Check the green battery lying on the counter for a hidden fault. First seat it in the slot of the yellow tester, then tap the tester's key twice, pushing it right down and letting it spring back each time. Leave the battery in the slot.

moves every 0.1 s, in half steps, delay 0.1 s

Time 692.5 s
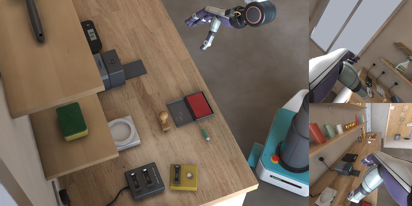C557 R524775489435571473464503593093t515490622i521603619m504605623r487605619l472601598e557693540 L617786390411516543544509589093t515510622i521397619m504395623r487394619l472398598e721826439

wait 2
Ri501500500r500493502l500498501
Ri502500500m501500500r500464501l501481507
Rm502500500r501442485l504457503
Rm502500500r503440464l509440482
Ri501500500r504463462l509453467
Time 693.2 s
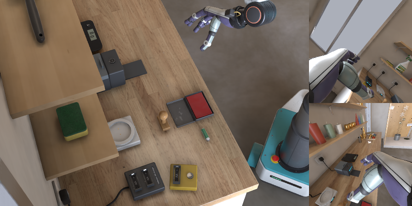C557 R524775489435571473464503593093t515490622i523603619m505605623r487569620l473581605e557693540 L617786390411516543544509589093t515510622i521397619m504395623r487394619l472398598e721826439

Rr503485473l507476471
Rl502495488
Rr500499495l502498494
R501504498492504497500t500504500i500497501m500496500r500499497e488516511
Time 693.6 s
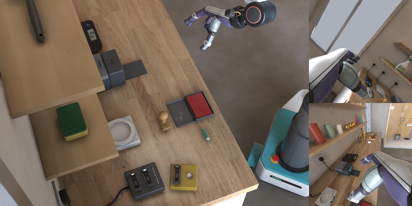C557 R524775489435571473464503593093t515490622i524603619m506605623r491532581l481534574e557693540 L617786390411516543544509589093t515510622i521397619m504395623r487394619l472398598e721826439

R501514496484510492500t500507500i500494502m500493500e467540529
R499526494472516484500t500510500i500491503m500490500e462554540 L499498502
R498534492461522479500t500511500i500492502m500489500e466554545
R500538488457526474500t500511500i500491502m500489500
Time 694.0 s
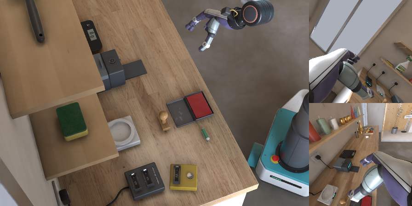C557 R524780488439572468475521594083t515499622i524596621m506596623r491531578l482532571e549703548 L617786390411516543545509589093t515510622i521397619m504395623r487394619l472398598e721826439

R502540487456528472500t500511500i500491501m500489500
R500540486455528470500t500510500i500490501m500489500
R500540486454528468500t500507500i500489500m500489500
R501540484456528464500t500506500i500489500m500489500
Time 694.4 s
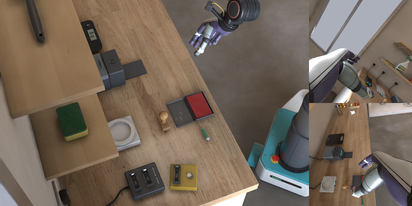C557 R524787484445572457499551586060t515510622i524586623m506584623r491531578l482532571e545714556 L617786390411516543545509589093t515510622i521397619m504395623r487394619l472398598e721826439

R502540482459526464500t500505500i500490500m500489500
R502540482462526463500t500506500i500490500
R502542482461526460500t500507500i500494500m500495500
R503542481464526457500t500507500i500494500m500496500
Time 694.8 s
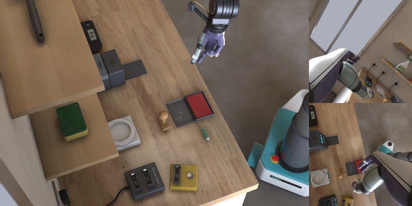C557 R525797480455570445533571563039t515518622i524572623m506571623r491531578l482532571e544725565 L617786390411516543545509589093t515510622i521397619m504395623r487394619l472398598e721826439

R503542478466526457500t500507500
R503546473470526454500
R502548471474526452500t500501500m500499500
R504554464481524452500t500505498i500497499m500497499r500500498l501500499
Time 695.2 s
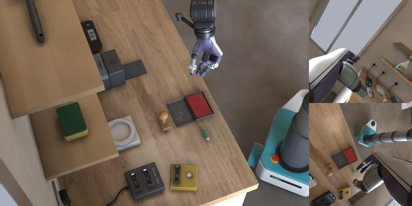C557 R526808474468568434571563530026t515526622i524566623m506567623r491531578l482532571e542734568 L617786390411516543544509589093t515510622i521397619m504395623r487394619l472398598e721826439

R507560457487522451500t500502500i500500499m501500500r500500499l501500500
R510564444501518455500i500501500m500501500
R511564436517510463500l500500501
R511562436531502475500
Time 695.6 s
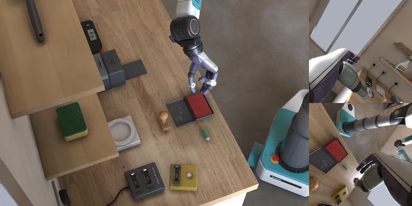C557 R528820464480573434591538515023t515528622i524566622m506566623r492531578l482532570e537748562 L617786390411516543544509589093t515510622i521397619m504395623r487394619l472398598e721826439

R512554438541496484500
R513546439547492490500
R512544441551490495500
R511540447552490498500
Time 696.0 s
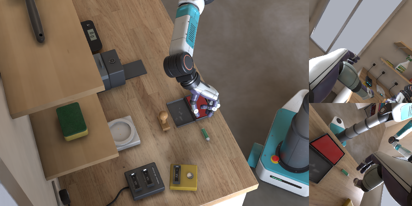C557 R531833451495591458595517525024t515528622i524567623m506567623r492531578l481532571e532777537 L617786390411516543544509589093t515510622i521397619m504395623r487394619l472398598e721826439

R511532454547494497500
R509524468540496497500
R507518478530498498500
R504510491518500502500
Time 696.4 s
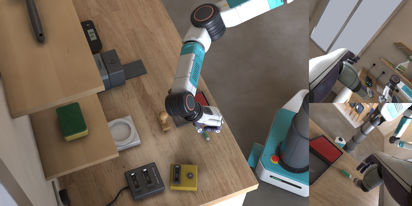C557 R534842441501600495594501535024t515528622i524567623m506567623r492531578l481532571e538787505 L617786389411516543544509589093t515510622i521397619m504395623r487394619l472398598e721826439

R501502498506500502500
R498500499
R497500498
hold
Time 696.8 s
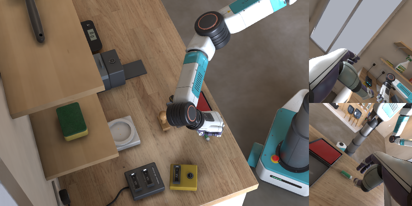C557 R534843441500600500594500535024t515528622i524567623m506567623r492531578l481532571e539787502 L617786390411516543544509589093t515510622i521397619m504395623r487394619l472398598e721826439

R500498500
hold
R501502503 L502500501
R502514516
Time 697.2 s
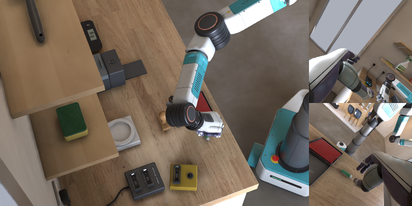C557 R534843441500600500594500535024t515528622i524567623m506567623r492531578l481532571e539787502 L617786390411516543545509589093t515510622i521397619m504395623r487394619l472398598e721826439

R502526525
R502540525 L501498503
R501546520
R500542512
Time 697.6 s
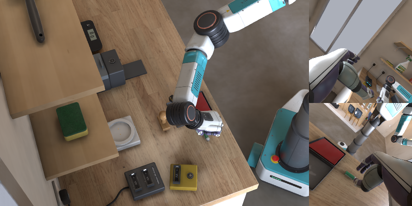C557 R534849445500600500594500535024t515528622i524567623m506567623r492531578l481532571e539789506 L617786390411516543544509589093t515510622i521397619m504395623r487394619l472398598e721826439

R501534506
R502524501e502502497
R500516500
R499506502
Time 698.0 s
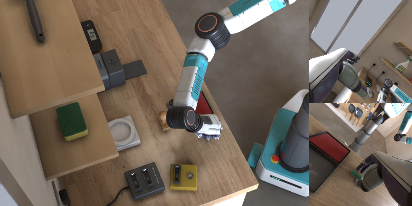C557 R535857446500600500594500535024t515528622i524567623m506567623r492531578l481532571e540791506 L617786390411516543544509589093t515510622i521397619m504395623r487394619l472398598e721826439

hold
hold
Rt499501500
Rt500505500i500496500m500496500
Rt500506500i500495500m500495500
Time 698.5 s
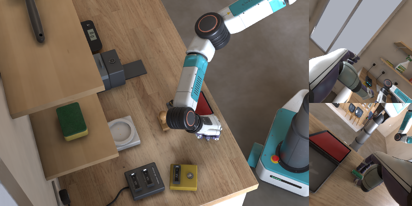C557 R534858446500600500594500535024t515528622i524566623m506567623r492531578l481532571e540791506 L617786390411516543544509589093t515510622i521397619m504395623r487394619l472398598e721826439

Ri500495500m500495500
Rt500506499i500495499m500495500
Rt500506499i500495499m500495500
Rm500495500
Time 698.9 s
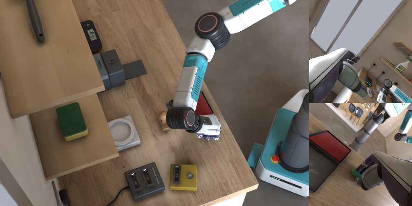C557 R534858446500600500594500535012t515533622i524560622m506560623r492531578l481532571e540791506 L617786390411516543544509589093t515510622i521397619m504395623r487394619l472398598e721826439

Rt500502499i500502500m500499499
Rt501513495i499497499m500495497r500500498l501500498
Rt503523490i498491498m499490495r500499496l502499496
Rt503527487i497487496m499486493r500499496
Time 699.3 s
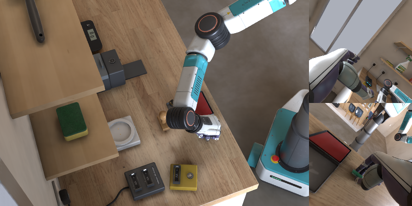C557 R534858446500600500594500535011t515534622i524560622m506559623r492531578l482532570e540791506 L617786390411516543544509589093t515510622i521397619m504395623r487394619l472398598e721826439

Rr500499496l502500496
Ri498486495m500485493r500499496l502500496
Rr500499496l501500496
Rr500499496l501499496
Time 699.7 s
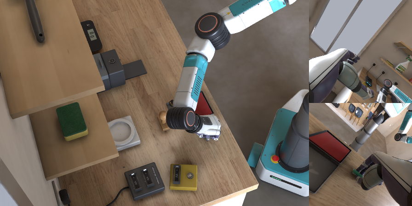C557 R534858446500600500594500535008t515536621i523559622m506558622r492530573l483531565e540791506 L617786390411516543544509589093t515510622i521397619m504395623r487394619l472398598e721826439

Rr500499496l501499496
R500488500t502526488i497487496r500499496
R498472499r500499496l500500498
R496460495498510503500
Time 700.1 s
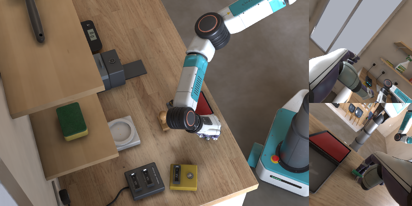C557 R534856446500600500594500535008t516535622i523559622m508558623r492528568l484530559e539790506 L617786390411516543544509589093t515510622i521397619m504395623r487394619l472398598e721826439

R494458491496526507500i498488496r500500497l500501499
R493464488493540507500
R492472487489552510500
R493476486486558510500t503526487r500500497l501501499
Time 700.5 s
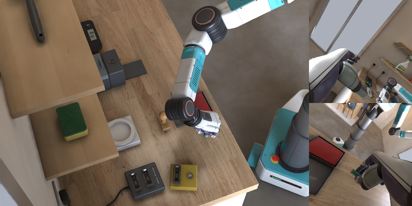C557 R533849444496600497598505517007t516536621i523558622m508558622r492528566l483530558e537788512 L617786390411516543545509589093t515510622i521397619m504395623r487394619l472398598e721826439

R491478485483560511500
R490480482482560510500
R489482481480558509500e491478558
R486484477478556507500
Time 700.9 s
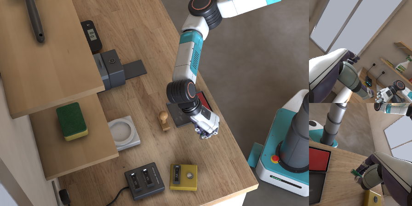C557 R530843440483598490593513465007t516536621i523558622m508558622r492528564l483531556e534784528 L617786390411516543545509589093t515510622i521397619m504395623r487394619l472398598e721826439

R484486473477556506500
R482486469474556507500
R480488465472552506500
R474488456472550503500
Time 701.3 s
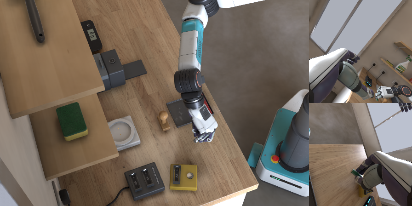C557 R526840433472594482569507428007t516536621i523558622m508558622r492528564l483531556e533781536 L617786390411516543545509589093t515510622i521397619m504395623r487394619l472398598e721826439

R467490448473548501500
R465494444476548496500
R462498444480548490500
R465500451485548483500
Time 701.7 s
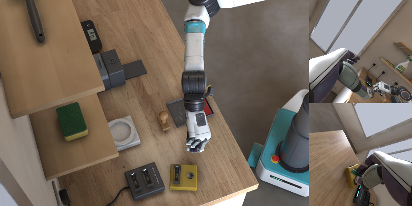C557 R519838421466591477537491408007t516536621i523558622m508558622r492528564l483531556e535786532 L617786390411516543544509589093t515510622i521397619m504395623r487394619l472398598e721826439

R474502464487550480500
R480504475490550479500
R485506483491550480500
R485506486493552481500
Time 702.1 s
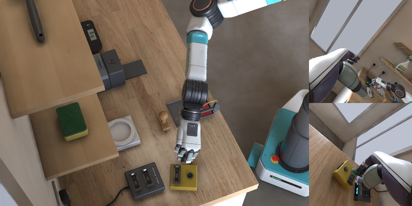C557 R513839414473594480499479402007t516536621i523558622m508558622r492528564l483531556e538794527 L617786390411516543544509589093t515510622i521397619m504395623r487394619l472398598e721826439

R487506487494554480500t503526488m497485492r499501499
R489506488496556481500
R490506489497558483500
R492506490497560483500m501488494
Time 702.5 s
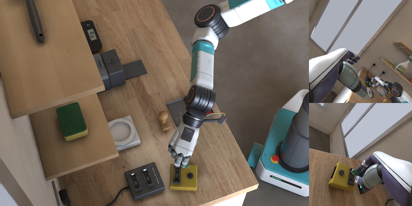C557 R511840411481597485461479410007t516536622i523559622m505557622r492529564l483531556e542800522 L617786390411516543544509589093t515510622i521397619m504395623r487394619l472398598e721826439

R492506490499562483500
R492508490501562484500
R492508490500562486500
R494508491502562487500
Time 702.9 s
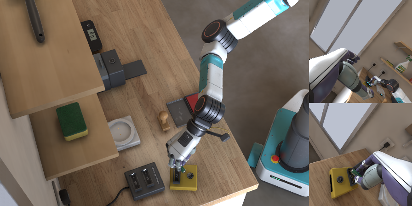C557 R509842409490599492419487443007t516536622i523558622m507557622r492529564l483531556e550808507 L617786390411516543544509589093t515510622i521397619m504395623r487394619l472398598e721826439

R494506491503562488500t501526487m498487493e525496425
R495508492505558489500
R495506492507552490500
R497506493505544492500m500488494
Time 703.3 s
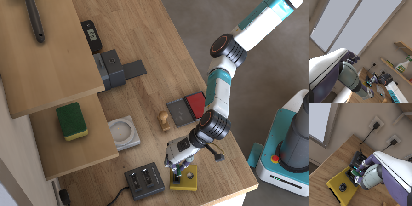C557 R508844408496600496402495480007t515536622i523558622m505557622r492529564l483531556e554807495 L617786390411516543544509589093t515510622i521397619m504395623r487394619l472398598e721826439

R499504497503532495500
R500502500504520498500
hold
hold
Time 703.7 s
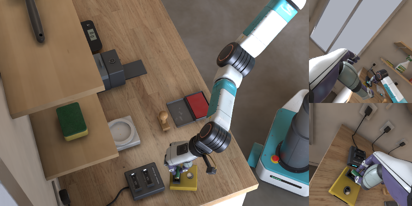C557 R508845407500600500400500507007t515536622i523558622m505557622r492529564l483531556e558804484 L617786390411516543544509589093t515510622i521397619m504395623r487394619l472398598e721826439

hold
R499504502506494499500
R498510503513490499500
R499512502510492499500
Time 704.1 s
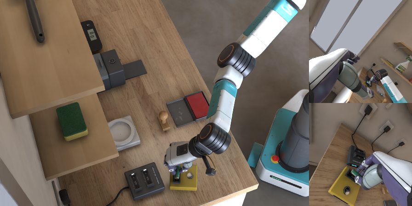C557 R508846407500600502400500505007t515536622i523558622m505557622r492529564l483531556e558804484 L617786390411516543544509589093t515510622i521397619m504395623r487394619l472398598e721826439

R500510500506498499500
R500508500t501526487
R499506497497500501500
R500506500489500502500
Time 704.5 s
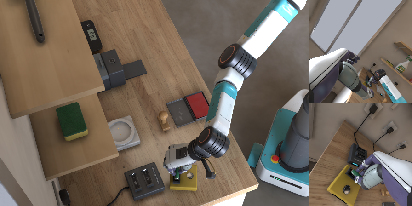C557 R507848407501600507400501502007t515536622i523558622m505557622r492529564l483531556e559803482 L617786390411516543544509589093t515510622i521397619m504395623r487394619l472398598e721826439

R499504504482500502500
R501504506487500501500
R501506503
R500510500
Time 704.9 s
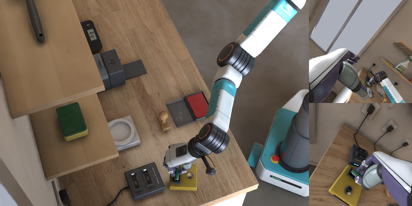C557 R507849407500600498400500502007t515536622i523558622m505557622r492529564l483531556e558806487 L617786390411516543545509589093t515510622i521397619m504395623r487394619l472398598e721826439

R500510500t501525488
hold
hold
hold
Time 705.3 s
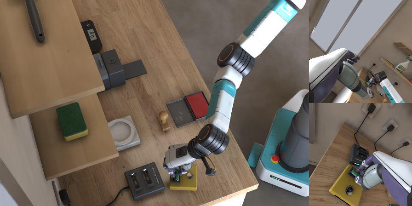C557 R507851407500600498400500502007t514536622i523558622m505557622r492529564l483531556e559807486 L617786390411516543544509589093t515510622i521397619m504395623r487394619l472398598e721826439

Rt500520492i499491498m500491496r500500499
Rt500507498i500497500m500497499
Rt500499500i500501500m500501500r499500500l499500500
Rr499500500l499500500
Rt500500499i500501500m500501500r500501500l501500500
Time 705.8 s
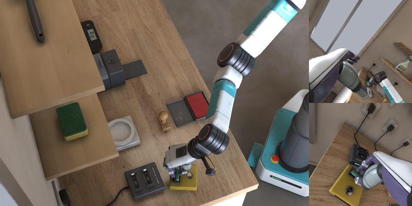C557 R507851407500600498400500502011t514533622i523560622m505559623r491529564l482531556e559807486 L617786390411516543544509589093t515510622i521397619m504395623r487394619l472398598e721826439

Ri500501500m500501500r501500500l501500500
R502498501t500498499i500505500m500503499
Rt500497500i500505500m500504500
Ri500503500l500500501
Rm501503501r499500505l500499505
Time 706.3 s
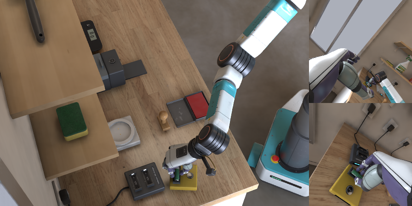C557 R507851407500600498400500502017t514531621i523564623m505562622r492529564l483531556e559807487 L617786390411516543544509589093t515510622i521397619m504395623r487394619l472398598e721826439

Ri500501500r499501510l500500509
Rl500501510
Rt501500500m501501500r500502506l500501505
R500498500r500501503l500500502
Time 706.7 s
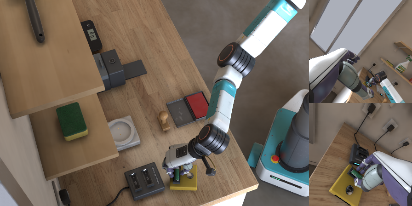C557 R507851407500600498400500502020t514530622i523565623m506564623r492529573l483531564e559807487 L617786390411516543544509589093t515510622i521397619m504395623r487394619l472398598e721826439

R500496500r500501503l500501502
R500488500l500501505
R500480500
R501478498503500499500l500500502
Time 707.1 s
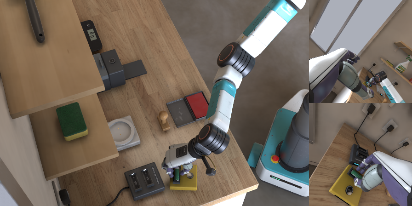C557 R507849407500600498400500502020t515530622i523565623m506565623r492531578l482532569e558806486 L617786390411516543544509589093t515510622i521397619m504395623r487394619l472398598e721826439

R501482496l500500501
R501488496
hold
hold
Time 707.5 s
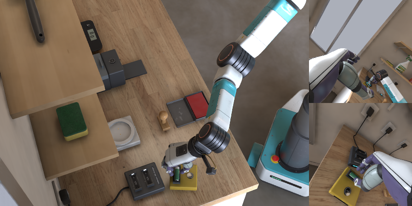C557 R507846406500600500400500502020t515530622i523565623m506565623r492531578l482532570e558805485 L617786390411516543544509589093t515510622i521397619m504395623r487394619l472398598e721826439

hold
Rt500501500m500498500
Rt500504500i501497500m500495500
R502500501m500495500
Rt500504500i500497500m500495500
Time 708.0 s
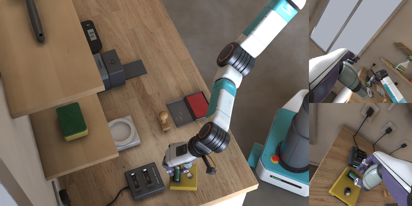C557 R507846406500600499400500502014t515533622i524563623m506561623r492531578l482532570e558805485 L617786390411516543544509589093t515510622i521397619m504395623r487394619l472398598e721826439

Rt500504501i500497500m500496500
Ri500497500m500497500
R500500500t500504500i500496499
Rt500504498i500498499m500497499
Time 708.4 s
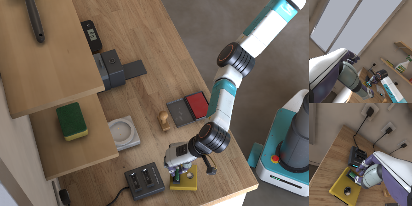C557 R507846406500600500400500502006t515537622i524559622m506557623r492531578l482532570e558805485 L617786390411516543544509589093t515510622i521397619m504395623r487394619l472398598e721826439

Rt501510496i499495499m500495498r500499497l500500499
Rt499500500i500501500m500501500r499500500l500500501
Rm500502501
R500500500t499496502i501500500r500501501
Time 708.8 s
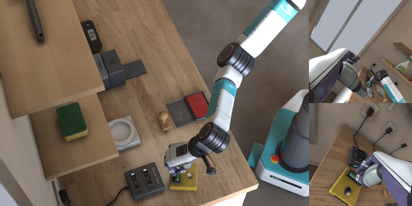C557 R507846406500600500400500502002t515540621i524558622m506556623r491531578l482532570e558805485 L617786390411516543544509589093t515510622i521397619m504395623r487394619l472398598e721826439

R500502500i500499500
R502504501
R502506501
R500508500
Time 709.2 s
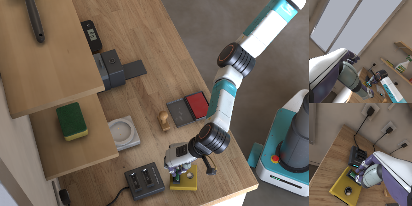C557 R508847406500600500400500502003t515539622i524557622m506557623r491532579l482532570e558805485 L617786390411516543544509589093t515510622i521397619m504395623r487394619l472398598e721826439

R500510500
R501510503
R501510503
R500510500
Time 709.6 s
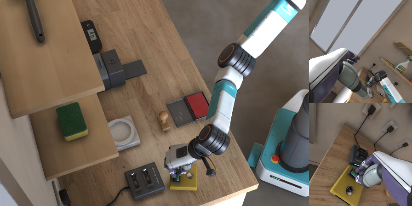C557 R508849406500600499400500502003t515539622i524557622m506557623r491532579l482532570e559806485 L617786390411516543544509589093t515510622i521397619m504395623r487394619l472398598e721826439

R500510500
R500506500
hold
Rt501500500i500499500
hold
R502502501t501498500i500501501m500502500
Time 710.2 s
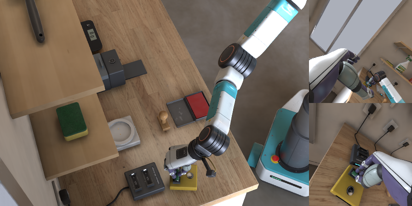C557 R507850406500600499400500502003t515539622i524557622m506557623r491532579l482532570e559806485 L617786390411516543544509589093t515510622i521397619m504395623r487394619l472398598e721826439

R501490503493502503500
R503478502484506506500t501497500i500502501m500502500
R515470503476512508500t500499500
R531470501470514509500i500501500e503526535
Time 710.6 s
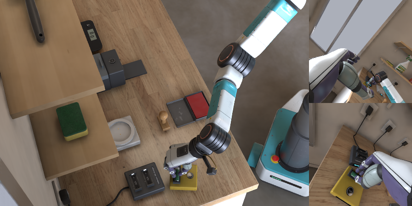C557 R508848406497600494400498504007t516537622i524558622m506558623r491532579l482532570e559808488 L617786390411516543545509589093t515510622i521397619m504395623r487394619l472398598e721826439

R538482501470514509500e508530536
R540496500470514509500
R540508497469514511500
R537516498469512511500
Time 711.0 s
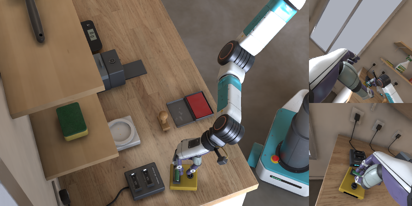C557 R516844405487594469402492518008t515536622i524559622m506559623r491532579l482532570e563817497 L617786390411516543545509589093t515510622i521397619m504395623r487394619l472398598e721826439

R528524501470512509500
R518526502470512509500
R512522500482508505500
R504512501
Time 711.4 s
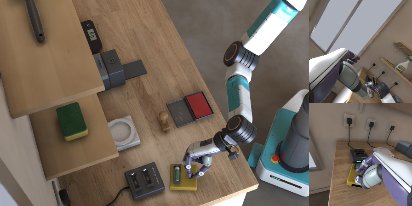C557 R521849405477584451404491528008t515536622i524559622m506559623r491532579l482532570e568823502 L617786390411516543545509589093t515510622i521397619m504395623r487394619l472398598e721826439

R500506500
R499508502
R500508500
R500506500
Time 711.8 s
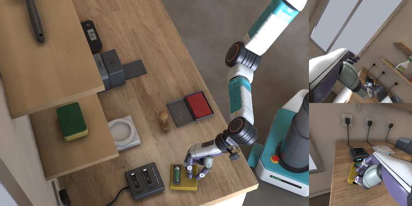C557 R521851404477584451405491529008t515536622i524559622m506559623r491532579l482532570e569823502 L617786390411516543544509589093t515510622i521397619m504395623r487394619l472398598e721826439

R502506501500500500500
R502504501
R502494501
R500484500
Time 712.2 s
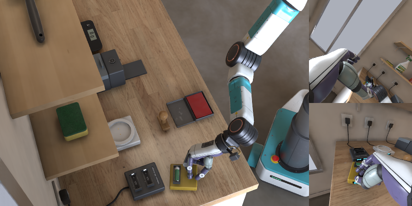C557 R521851404477584450405490529008t515536622i524559622m507559623r491532579l482532570e569823502 L617786390411516543544509589093t515510622i521397619m504395623r487394619l472398598e721826439

Rm500499500
R500498500
R502504501
R502506501
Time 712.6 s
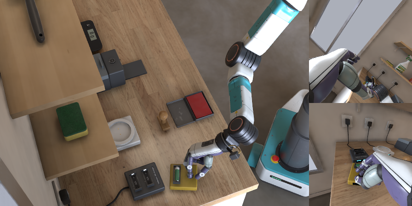C557 R521849404477584451405491529008t515536622i524559622m507558623r491532579l482532570e568823502 L617786390411516543544509589093t515510622i521397619m504395623r487394619l472398598e721826439

R500506500
R500506500
R500506500
R502508501
